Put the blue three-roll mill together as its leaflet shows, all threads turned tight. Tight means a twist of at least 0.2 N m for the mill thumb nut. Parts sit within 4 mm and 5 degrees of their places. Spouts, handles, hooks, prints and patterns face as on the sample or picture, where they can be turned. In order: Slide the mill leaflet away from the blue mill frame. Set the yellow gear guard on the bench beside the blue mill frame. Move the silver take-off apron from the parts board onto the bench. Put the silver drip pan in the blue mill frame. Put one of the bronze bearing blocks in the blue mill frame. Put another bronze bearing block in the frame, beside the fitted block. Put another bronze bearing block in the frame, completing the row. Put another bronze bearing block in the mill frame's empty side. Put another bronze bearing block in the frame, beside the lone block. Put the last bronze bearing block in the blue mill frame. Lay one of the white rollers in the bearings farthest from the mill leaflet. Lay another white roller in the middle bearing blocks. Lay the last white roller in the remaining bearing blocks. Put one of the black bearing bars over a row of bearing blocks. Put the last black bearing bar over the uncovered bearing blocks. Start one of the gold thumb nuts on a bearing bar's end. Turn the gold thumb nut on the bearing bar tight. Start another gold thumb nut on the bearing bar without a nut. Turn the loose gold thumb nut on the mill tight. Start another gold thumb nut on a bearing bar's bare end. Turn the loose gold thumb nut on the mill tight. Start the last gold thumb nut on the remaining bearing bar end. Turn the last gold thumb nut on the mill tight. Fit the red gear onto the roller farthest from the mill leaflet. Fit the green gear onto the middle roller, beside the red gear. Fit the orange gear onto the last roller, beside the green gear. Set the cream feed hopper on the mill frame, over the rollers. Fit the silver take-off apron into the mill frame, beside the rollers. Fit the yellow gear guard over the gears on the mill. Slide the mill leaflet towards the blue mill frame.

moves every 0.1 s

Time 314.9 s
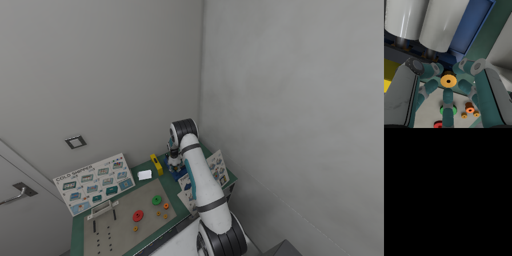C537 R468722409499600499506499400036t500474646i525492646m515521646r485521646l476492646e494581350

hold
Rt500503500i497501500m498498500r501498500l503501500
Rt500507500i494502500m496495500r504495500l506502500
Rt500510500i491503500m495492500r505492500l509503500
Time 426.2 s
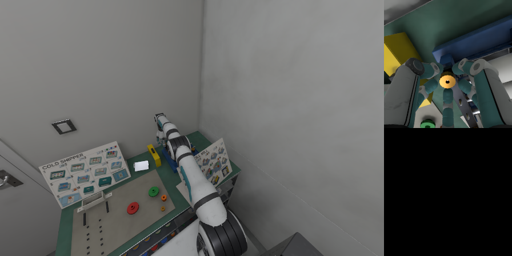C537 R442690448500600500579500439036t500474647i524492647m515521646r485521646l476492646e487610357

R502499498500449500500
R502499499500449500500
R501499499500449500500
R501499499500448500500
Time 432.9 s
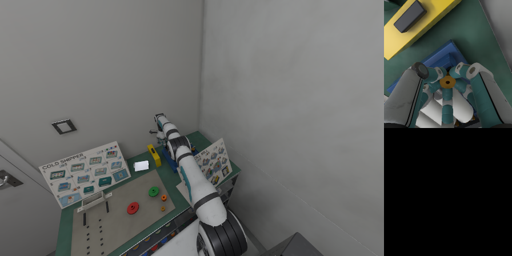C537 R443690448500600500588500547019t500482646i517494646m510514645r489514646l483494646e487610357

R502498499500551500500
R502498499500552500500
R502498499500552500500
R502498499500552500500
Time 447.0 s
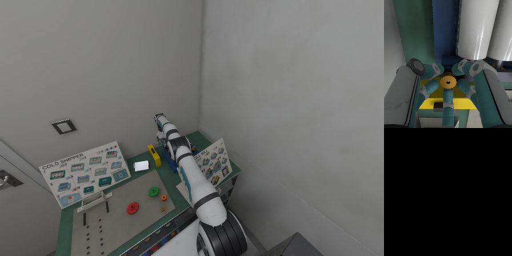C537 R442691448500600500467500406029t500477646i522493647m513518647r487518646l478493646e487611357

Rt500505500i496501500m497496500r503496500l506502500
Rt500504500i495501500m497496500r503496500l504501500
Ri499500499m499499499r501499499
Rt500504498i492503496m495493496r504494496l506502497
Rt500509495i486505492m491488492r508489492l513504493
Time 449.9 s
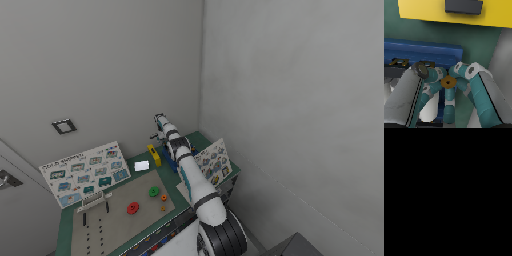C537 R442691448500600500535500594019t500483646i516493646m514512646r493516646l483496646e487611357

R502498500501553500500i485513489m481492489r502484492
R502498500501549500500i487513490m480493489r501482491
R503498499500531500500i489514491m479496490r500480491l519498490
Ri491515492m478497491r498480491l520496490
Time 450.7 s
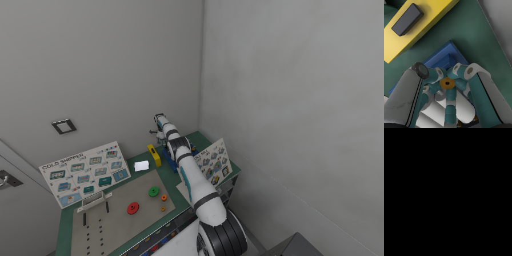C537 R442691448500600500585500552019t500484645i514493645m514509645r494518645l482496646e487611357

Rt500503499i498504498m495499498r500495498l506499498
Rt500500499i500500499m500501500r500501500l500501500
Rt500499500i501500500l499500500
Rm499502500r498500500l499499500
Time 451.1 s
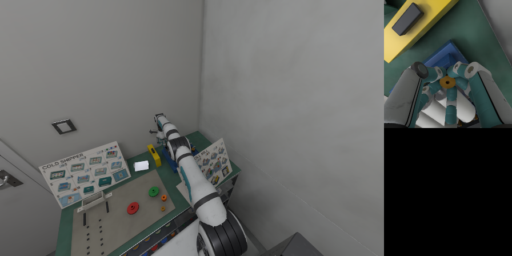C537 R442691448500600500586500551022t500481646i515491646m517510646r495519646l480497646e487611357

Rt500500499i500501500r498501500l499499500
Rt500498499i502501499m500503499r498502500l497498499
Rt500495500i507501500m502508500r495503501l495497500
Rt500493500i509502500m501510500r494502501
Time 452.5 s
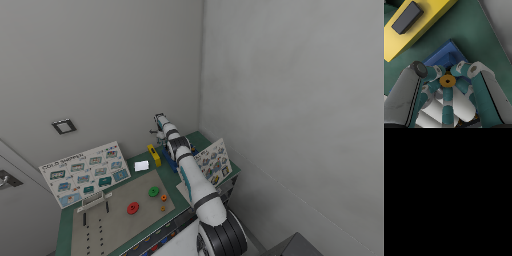C537 R443690448500600500586500551024t500480647i520493647m512516647r488516647l481494647e487611357

Rt500501500i498501500l502500500
Rt500505497i492503496m497495496r505494496l508502496
Rt500510494i485505491m492489492r509488492l515504491
Rt500513493i481506488m490486490r511485489l519506488
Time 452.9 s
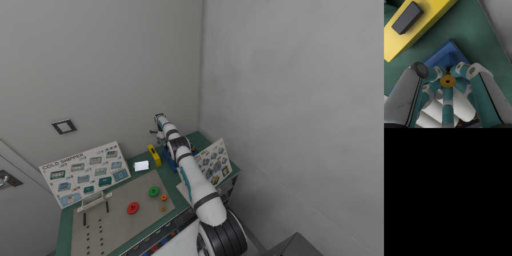C537 R443691448500600500586500551020t500481646i518494647m510514646r490514646l483495647e487611357

hold
Rm491488491
Rl517504490
hold
R501498499500501500500
R501498499500508500500
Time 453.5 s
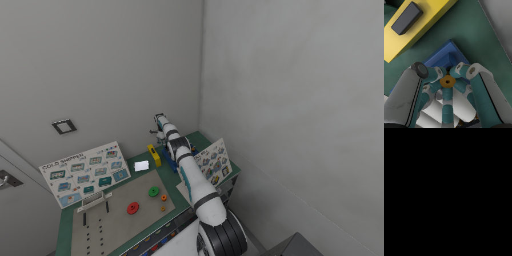C537 R443691448501600500587500549019t500482646i518494646m510513645r490514646l483495646e487612357

R501498499501515501500
R501498499501517501500
R501498499500518500500m489489492l518502490
R501498499500518500500
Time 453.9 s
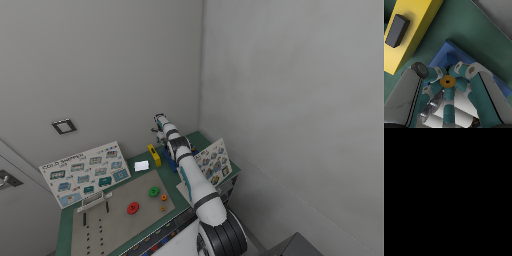C537 R442691448500600500597500525019t500482646i517492646m513512645r493515646l483498646e487611357

R501498499500518500500m487491492r506485491l519498490
R501498499500519500500i484509490m485492492r505484491l519496490
R501498499501519500500i484511490r504484491l519494490
R501498500501519500500m483494491r502483491l520493490
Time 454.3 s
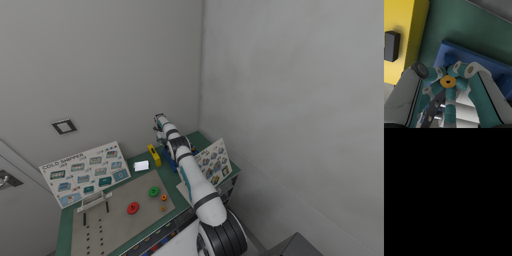C537 R442691448500600500600500498020t500482646i515490646m515510645r495516645l483499646e487610357

R502498500500519500500i486513490m481495492l520491490
R502498499500519500500i488514491r500480491l520494490
R502498498500519500500i490515491m481497492l521496489
R502498498500519500500m480497492r499479491
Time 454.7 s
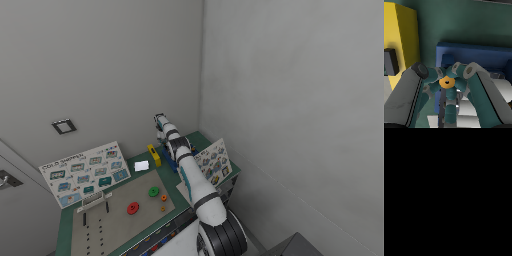C537 R443691448500600500596500471018t500482646i513490645m511512645r496516645l482496646e487611357

R501498498500519500500i491517492m483496492r497479491l522495489
R501498498501520500500
R501498498501520500500t501512493i491518491m485494492r496478490l522494488
R501498498500519500500
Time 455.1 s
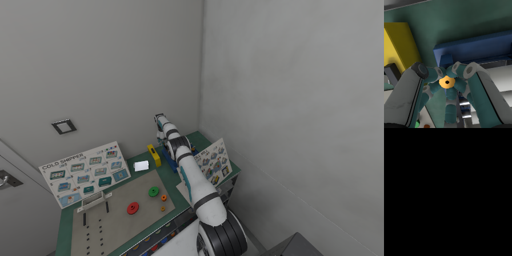C537 R443691448500600500584500445018t500482646i514490645m510513645r496516645l482496646e487610357

R501498499500519500500
R501498499500520500500
R501498498500519500500
R501498498501512500500
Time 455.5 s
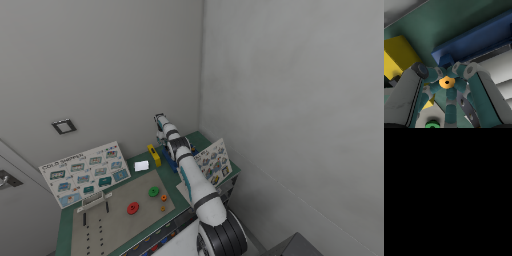C537 R443691448500600500567500426018t500482646i514490645m510513645r496517645l482496646e487612357

hold
hold
Rt500509495i491511494m492494495r500484493l517499491
Rt500503498i497504498m496499498r500495498l506498497
Rt500499500i501500500m500501500r499500500l500499500
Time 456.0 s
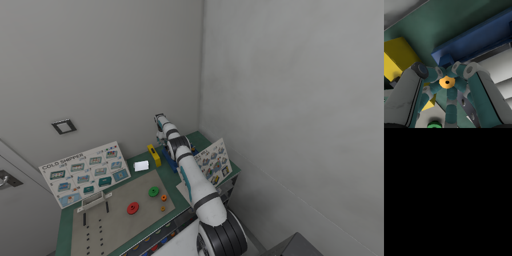C537 R443691448500600500566500425019t500482646i514489645m512512645r497517645l482497646e487610357

Rr498500500l499499500
Rt500499500i501501500m499501500r498500500
Ri501501500m500501500r498500500l499499500
Rt500497500i503501500m501503500r497502500l498498500
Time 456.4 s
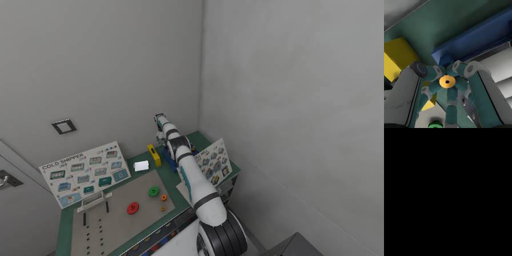C537 R443691448501600501566500425023t500480646i516489646m512514646r496519645l479497647e487610357

Rt500494500i508501500m503507500r492504500l494496500
Ri510501500r491505501l495496500
Ri507502501r492502501
Rm501502501r495500501l499498500
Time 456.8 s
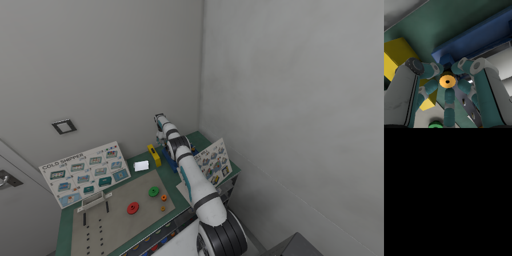C537 R442691448501600501565500424035t500474646i524491646m515520646r487523646l475493647e487610357

Rm501501501
hold
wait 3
R501500499
hold
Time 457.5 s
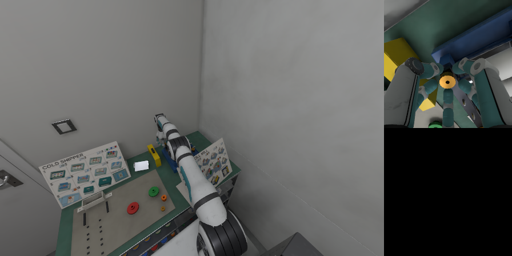C537 R442691448501600501565500424036t500474646i525491646m516521647r485522646l475492647e487611357

hold
hold
R502496498
R502492498
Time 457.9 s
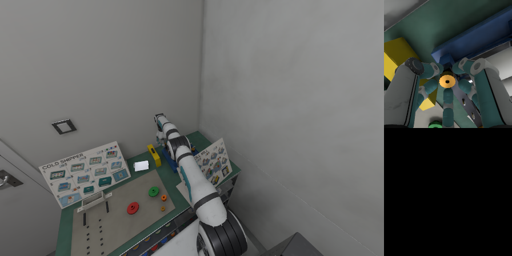C537 R443690448501600501565500424036t500474646i525491646m516521647r485522646l475492647e487610357

R501484499
R501479499
R501479498
R501483498
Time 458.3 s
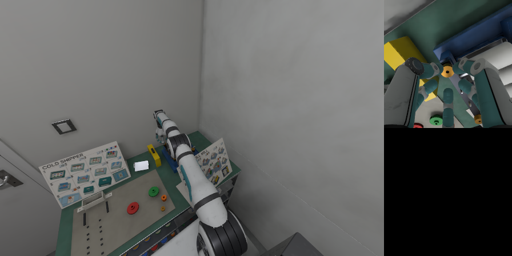C537 R442682448500600501565500424036t500474646i525491646m516521647r485522646l475492647e487606357

R501490498
R501496499
hold
hold
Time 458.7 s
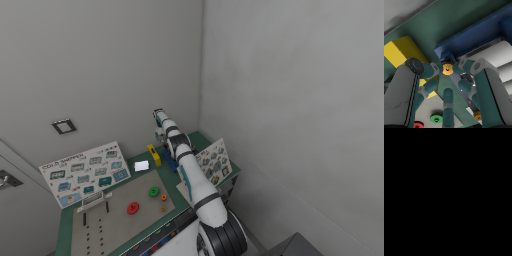C537 R442681448501600501565500424036t500474646i525491646m516521647r485522646l475492647e487606356

hold
B500494500
B500482500
B500469500
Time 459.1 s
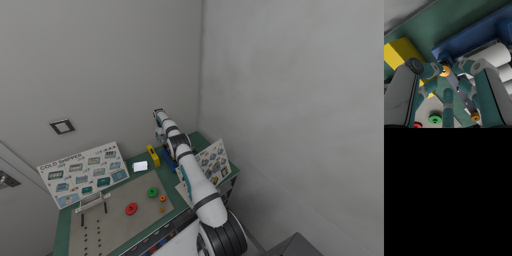C537 R443680449501600501566500424036t500474646i525491646m516521647r485522646l475492647e487606357

R506499501499500501500 B500459500
R504499500 B499450499
B499443499
B500439500
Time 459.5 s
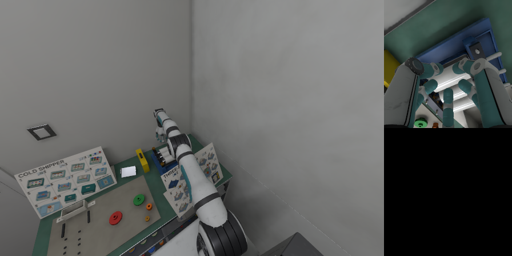C537 R443680448500600500566500424036t500474646i525491646m516521647r485522646l475492647e488607357

B500438500
B500440499
B499444499
B499449500
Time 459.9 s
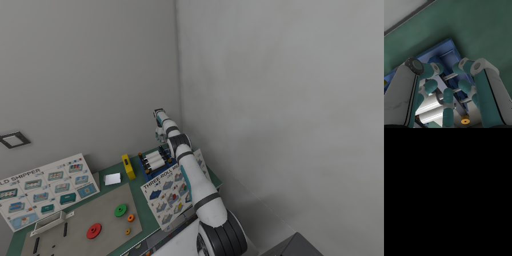C537 R442681448500600500566500424036t500474646i525491646m516521647r485522646l475492647e484607355

B500457500
B500468500
B500480500
B500491500
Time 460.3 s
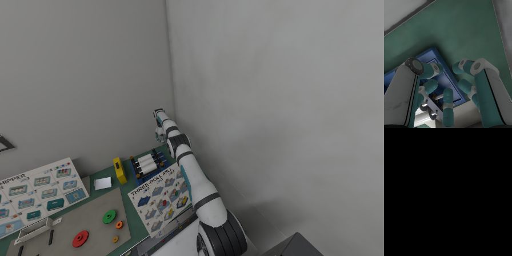C537 R442681448500600500566500424036t500474646i525491646m516521647r485522646l475492647e486607356

hold
hold
hold
hold
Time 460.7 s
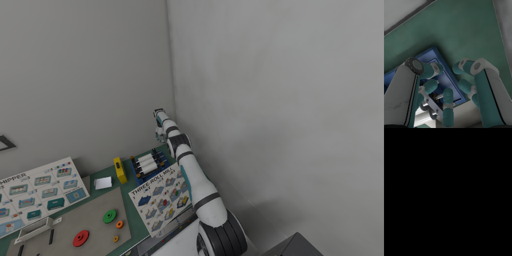C537 R443680448500600500566500424036t500474646i525491646m516521647r485522646l475492647e487606357

R498499495500498500500t500499500i501500500m500501500r499500500
R494498490500495500500
R487496481500491500500
R480495474500487500500
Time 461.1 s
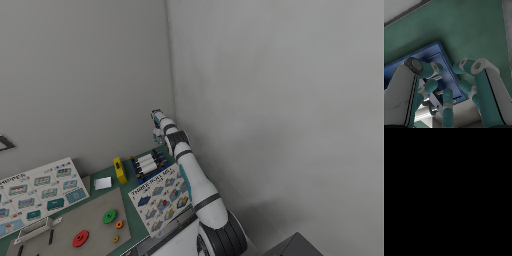C537 R438680442500600500573499432038t500473646i526491647m516522647r484522646l475492647e486600354

R475495469500483500500
R474495466500482500500
R473495466500482501500
R473495466500481501500
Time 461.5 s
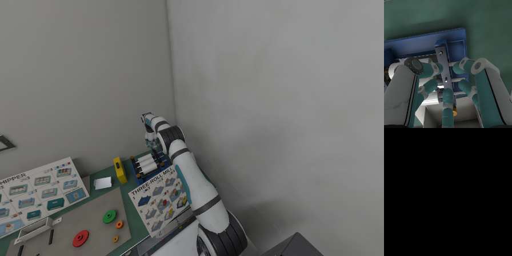C537 R426678428500600500589500455038t500473646i526491647m516522647r484522646l475492647e481588347

R474495466500482500500
R475495465500482500500
R478496463500482500500
R482497461499482500500
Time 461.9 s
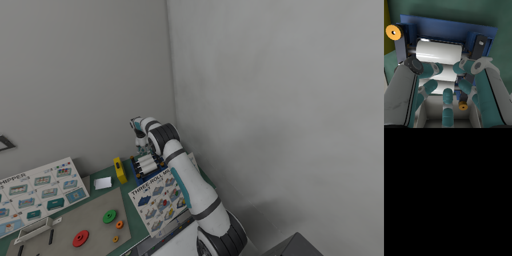C537 R415677412500600501598500481038t500473646i526491647m516522647r484522646l475492647e477580339

R485498460499481500500
R488498459500481500500
R489498458500482501500
R489499458499482501500
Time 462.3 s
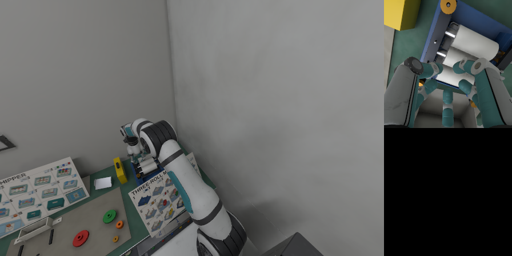C537 R409677393500600501599500510038t500473646i526491647m516522647r484522646l475492647e475571329

R489499458499482500500
R489499458500482500500
R490498457500482500500
R490498458500482500500
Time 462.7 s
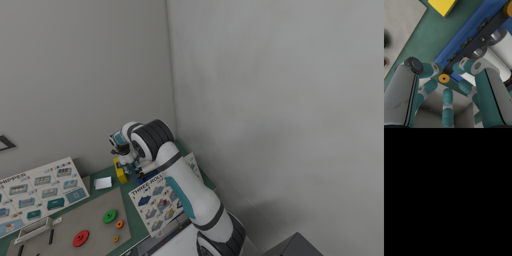C537 R404676374500600501593500538038t500473646i526491647m516522647r484522646l475492647e474564320

R489499458499482500500
R489499458499482500500
R489499458500482500500
R489499458500482500500
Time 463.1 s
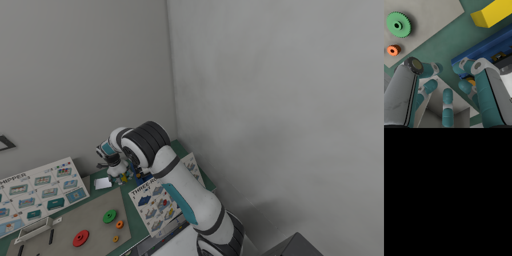C537 R399677355500600501578499562038t500473646i526491647m516522647r484522646l475492647e473560312

R490500458499481500500
R491501459499481500500
R494507460499482501500
R497513462500482501500
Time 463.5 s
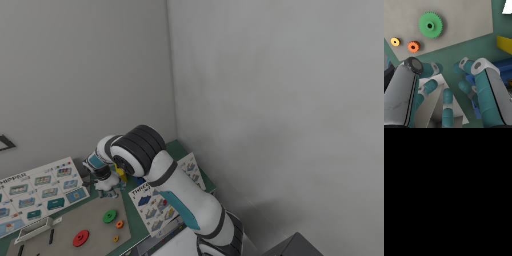C537 R395679337500600500557500582038t500473646i526491647m516522647r484522646l475492647e471557304

R502519464500482500500
R505524466499482500500
R505526467499482500500
R505527467500482500500
